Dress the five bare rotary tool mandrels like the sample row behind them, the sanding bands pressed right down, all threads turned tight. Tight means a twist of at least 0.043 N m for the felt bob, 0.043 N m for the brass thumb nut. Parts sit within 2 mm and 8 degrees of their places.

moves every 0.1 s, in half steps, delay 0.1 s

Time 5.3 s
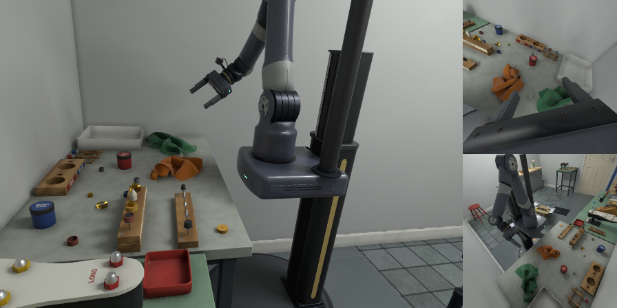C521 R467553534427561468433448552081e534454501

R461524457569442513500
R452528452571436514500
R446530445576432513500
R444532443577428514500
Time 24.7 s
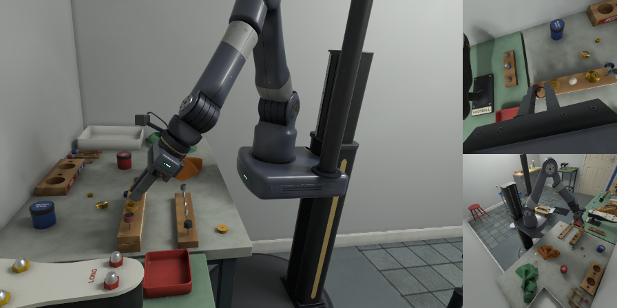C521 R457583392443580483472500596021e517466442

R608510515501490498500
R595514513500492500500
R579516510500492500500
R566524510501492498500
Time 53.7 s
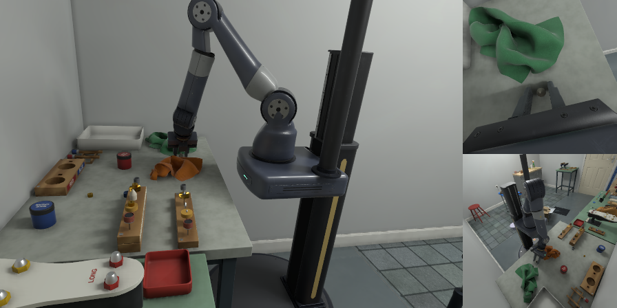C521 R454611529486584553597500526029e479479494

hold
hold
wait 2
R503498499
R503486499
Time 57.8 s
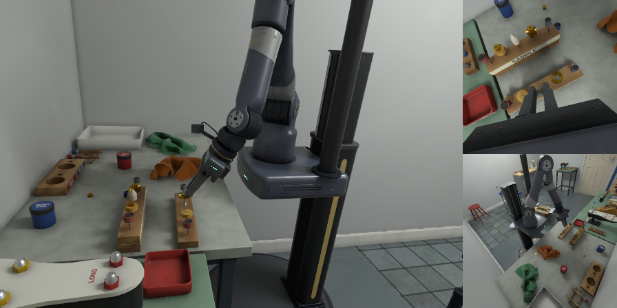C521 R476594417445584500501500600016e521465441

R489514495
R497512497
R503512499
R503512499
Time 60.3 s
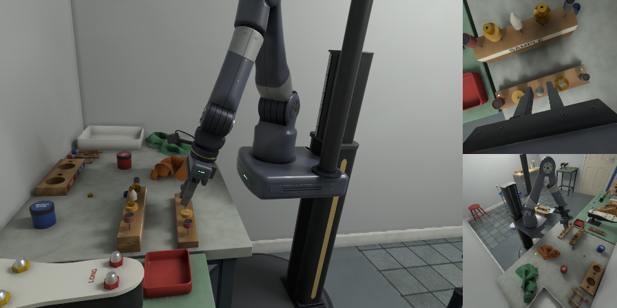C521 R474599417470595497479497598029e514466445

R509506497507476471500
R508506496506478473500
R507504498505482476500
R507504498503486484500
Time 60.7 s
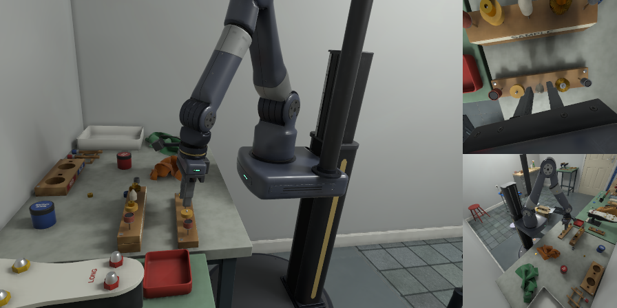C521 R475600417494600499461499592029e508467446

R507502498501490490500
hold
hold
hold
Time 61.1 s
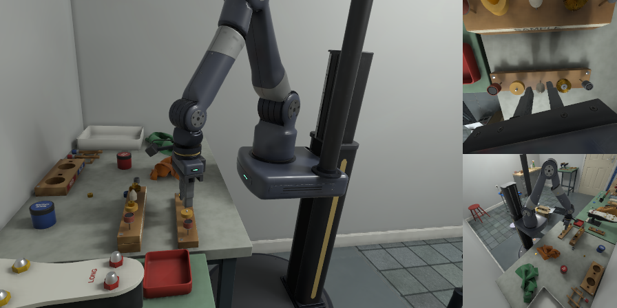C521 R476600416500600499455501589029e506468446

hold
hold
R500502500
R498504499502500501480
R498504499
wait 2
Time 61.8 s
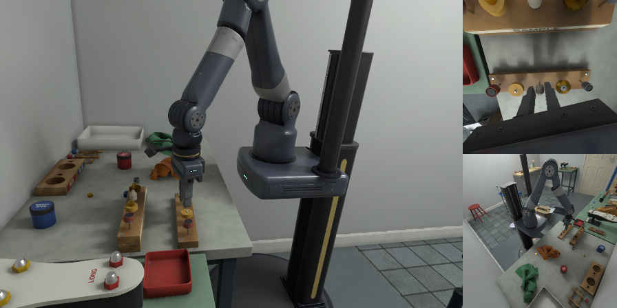C521 R475601417500600500455500589017e506469446

R502500501500502500500
R502500501500512500500
R503500499500528500500
R503500499500562500504
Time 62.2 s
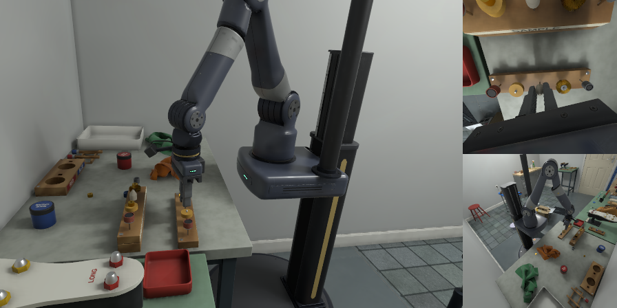C521 R475601417500600500461500592016e506469446

R503500499500596500500
R503500499502610501500
R503500499503612499500
R503500499500614500500
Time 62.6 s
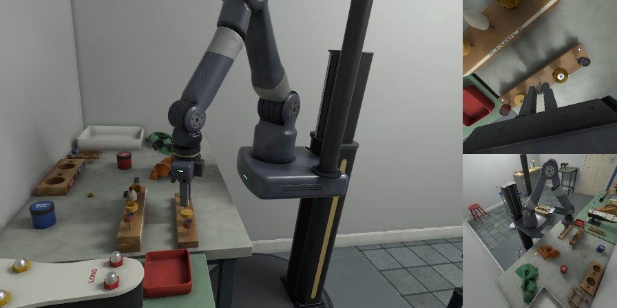C521 R475601417500600500520500598016e506469446

R503500499500614500500
R503500499502612501500
R503500499503612499500
R501500496501612498500
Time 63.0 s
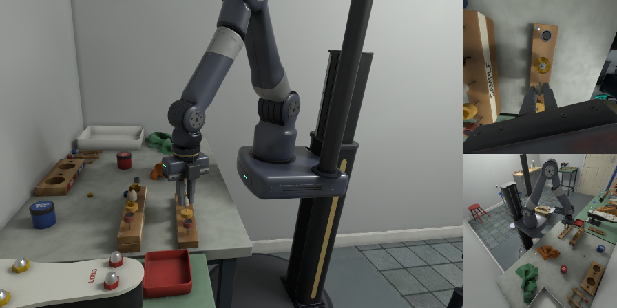C521 R475601417500600499592500540016e506469446

R501500496500612500500
R501500496500612500500
R501500496500614500500
R501500496500614500500
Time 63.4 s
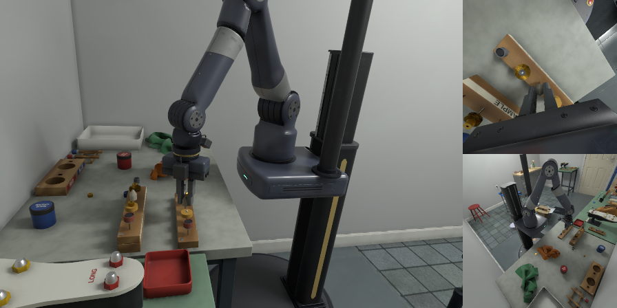C521 R476601417501600499590499457016e506468446

R501500496500612500500
R501500498500612500500
R499500497500612500500
R499500497502612501500
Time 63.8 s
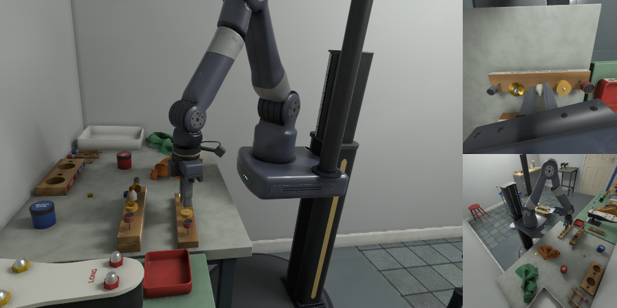C521 R476601417500600498526498404016e506468446

R499500497502606501500
R499500497500582500500
R499500497500552500500
R499500497499540502500
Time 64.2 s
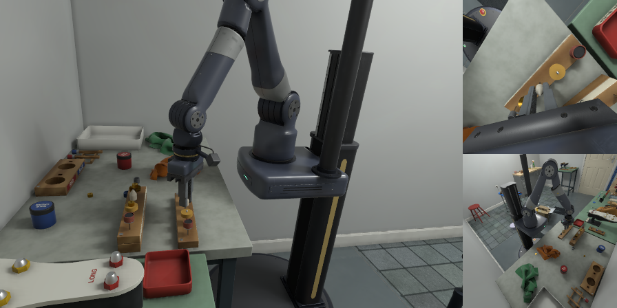C521 R476601417500600499459499409016e506469446

R499500497501538503500
R499500497502536501500
R499500497500542500500
R499500497499568502500
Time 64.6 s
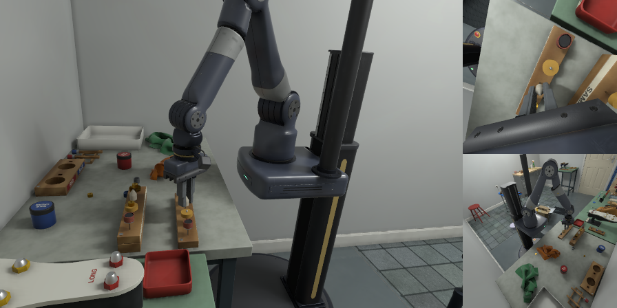C521 R476601417500600499435500424016e506469446

R498500499501598503500
R500500500502612501500
R500500500502612501500
R500500500502614501500
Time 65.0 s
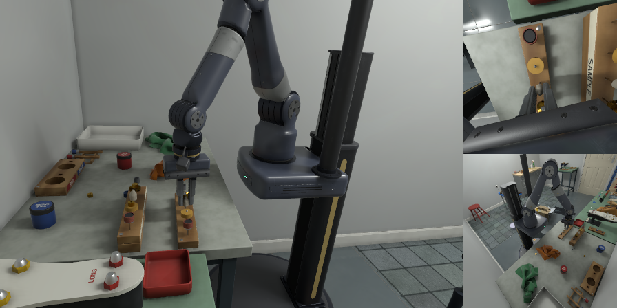C521 R476601417500600499401500487016e506469446

R500500500502604501500
R500500500501566503500
R500500500501524503500
hold
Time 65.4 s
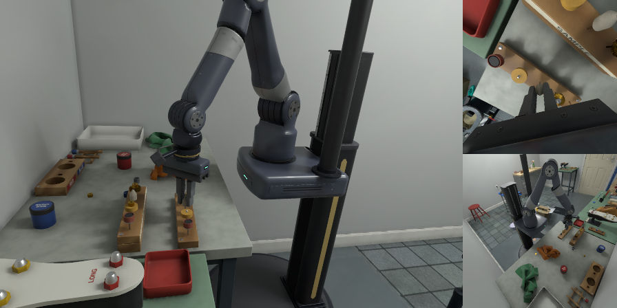C521 R475601417500600500411500546016e506469446

R500500500500500500500
hold
hold
R503500499500500500500
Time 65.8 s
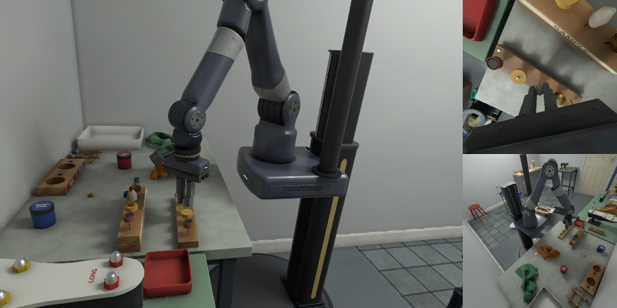C521 R475601417500600499412500547016e506469446

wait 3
R500498500499448502510
R500498500499398502508
R501498498500380500500
R503500499500384500500
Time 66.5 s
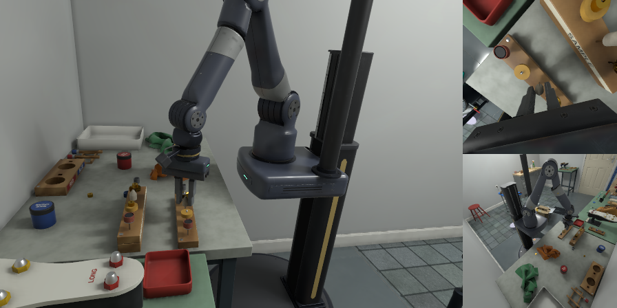C521 R475601417499600499400499500024e506468446

R503500499500382500500
R503500499499380502500
R503500499499382502500
R503500499500384500500
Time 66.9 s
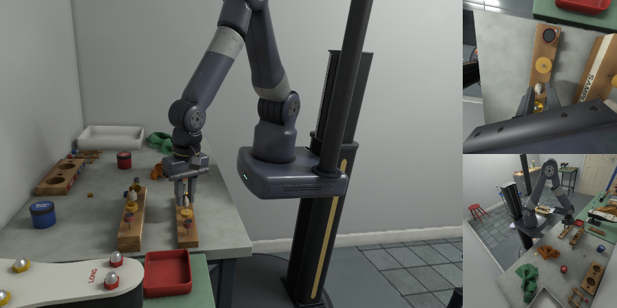C521 R475600417499600499438498422024e506468446

R503502499500384500500
R503502499500382500500
R503500499500380500500
R503500499500380500500
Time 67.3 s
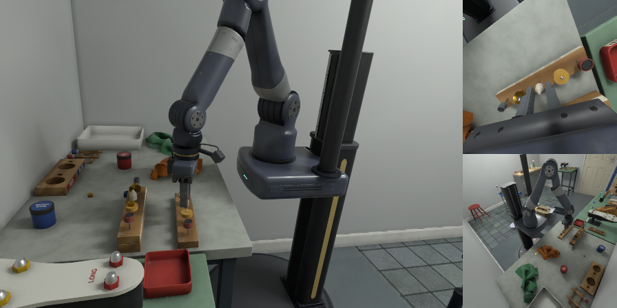C521 R475601417500600499521499402024e506468446

R503500499500382500500
R503500499500382500500
R503500499500382500500
R503500499498382499500
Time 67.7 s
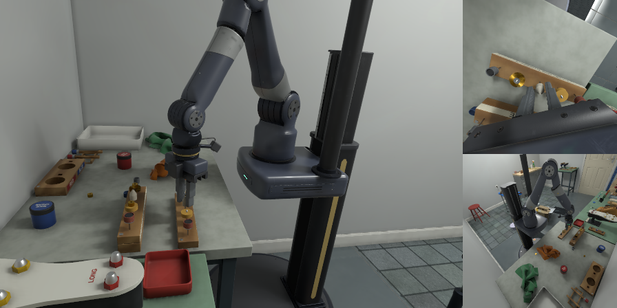C521 R475601417501600499590499456024e506468446

R503500499498380499500
R503500499499382502500
R503500499499380502500
R503500499500382500500
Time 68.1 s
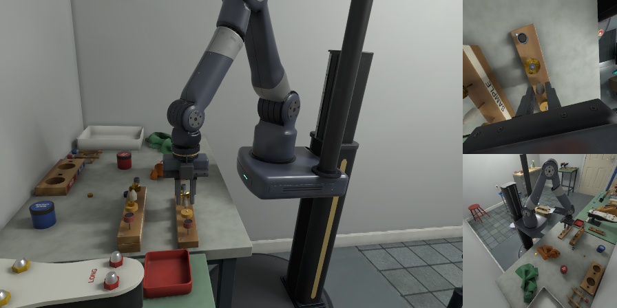C521 R475600417501600499591500542024e506468446

R501500498500380500500
R501502498500382500500
R503500499498380499500
R503500499498398499486
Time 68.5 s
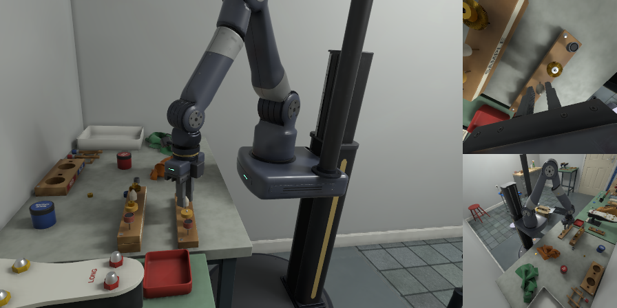C521 R475601417501600500534499594024e506469446

R503500499499482502500
R503500499501570503500
R503500499500610500500
R503500499500618500500
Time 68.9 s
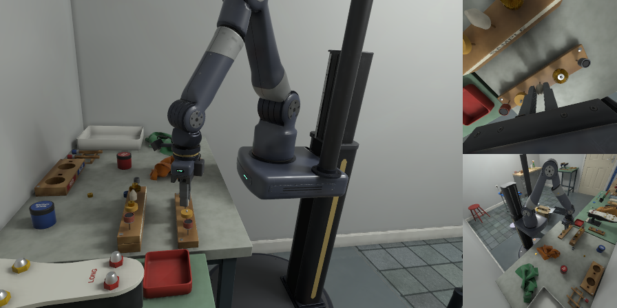C521 R475601417500600500528500596016e506468446

R503500497502620501500
R503500497502618501500
R503500497500618500500
R501500496500620500500
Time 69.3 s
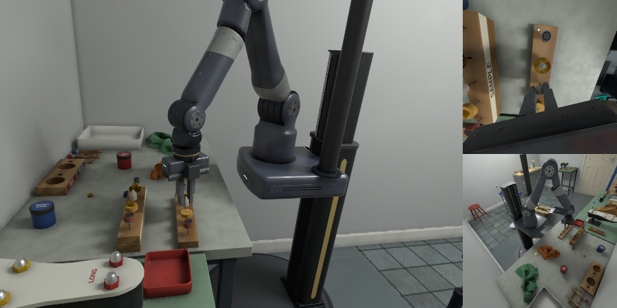C521 R475601417500600500593500537016e506468446

R501500496500618500500
R501500496500618500500
R501500496500618500500
R499500496500618500500
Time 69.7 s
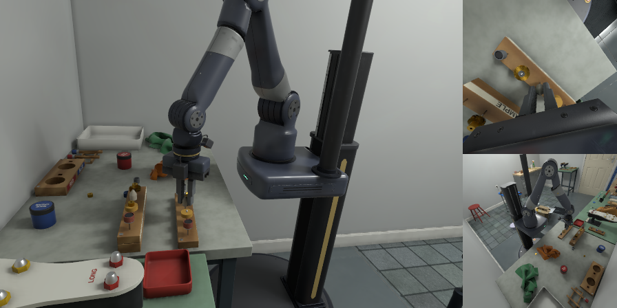C521 R476601417501600499588499452016e506468446

R499500496500620500500
R499500496499618502500
R499500497499618502500
R499500497500618500500
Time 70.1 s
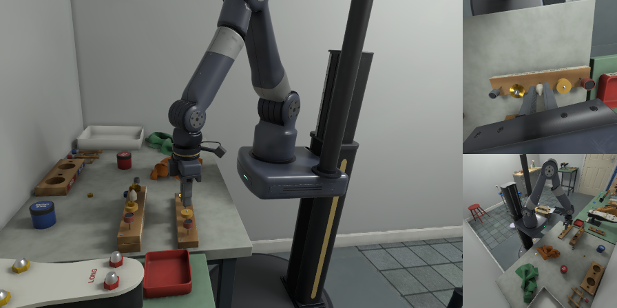C521 R476601417500600499517499401016e506468446

R499500497502618501500
R499500497501612503500
R498500499501588503500
R498500499500556500500
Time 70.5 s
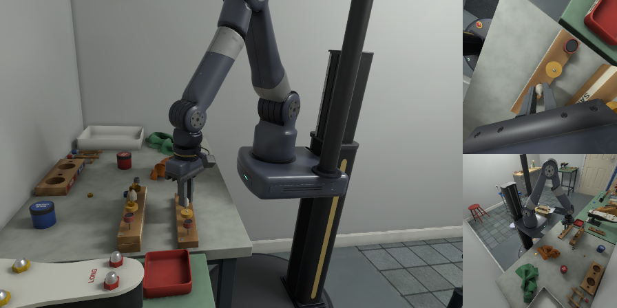C521 R476601416500600499437499422016e506468446

R498500499500542500500
R498500499501540503500
R498500499501538503500
R500500500502542501500
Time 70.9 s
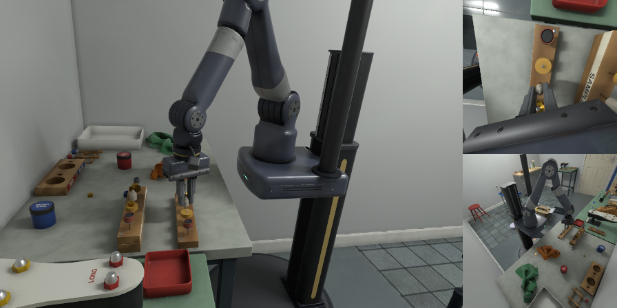C521 R476601416500600499417499444016e506468446

R500500500502572501500
R500500500502602501500
R500500500502614501500
R500500500502610501500
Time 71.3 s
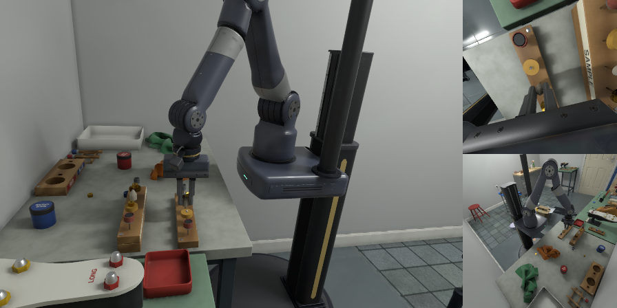C521 R476601416500600499400500505016e506468446

R500500500502570501500
R500500500502524501500
hold
hold
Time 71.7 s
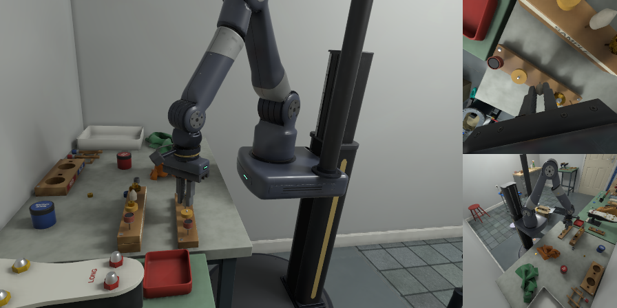C521 R475601416500600500411500546016e506469446

R500500500499450502510
R500500500499400502508
R503500499500380500500
R503500499500382500500
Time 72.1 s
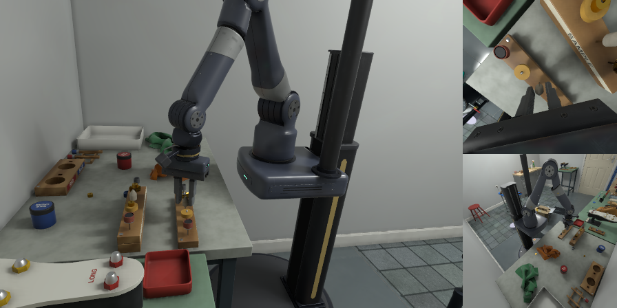C521 R475601417499600499400499499024e506468446

R503500499499382502500
R503500499499380502500
R503502499500382500500
R503502499500382500500
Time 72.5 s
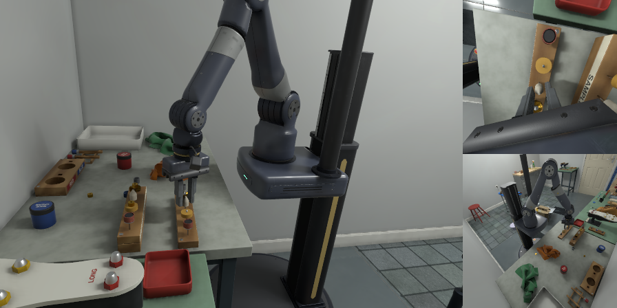C521 R475601416499600499438498421024e506468446

R503500499500382500500
R503500499500382500500
R503500499500382500500
R503500499500382500500
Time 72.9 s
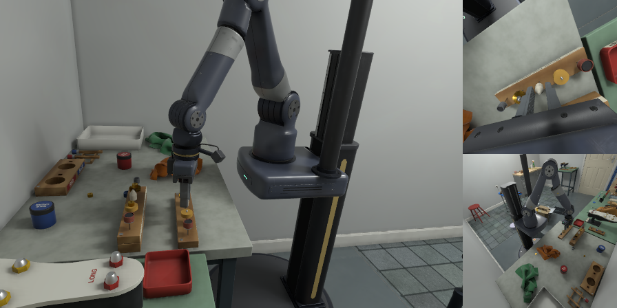C521 R475601416500600499523499403024e506468446

R503500499500382500500
R503500499500382500500
R503500499500382500500
R503500499498382499500
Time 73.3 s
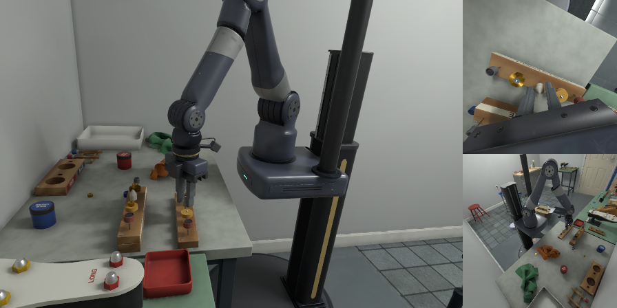C521 R475601416501600499585499447024e506468446

R503500499498380499500
R501500498499380502500
R501502498499380502500
R503502499500382500500
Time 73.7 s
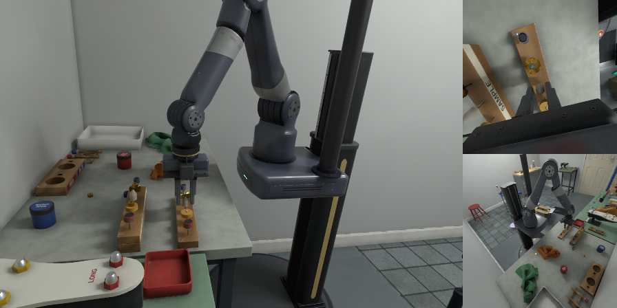C521 R475601416501600499590500543024e506469446

R503500499500380500500
R503500499499382502500
R503500499497382501500
R503500499500400500486
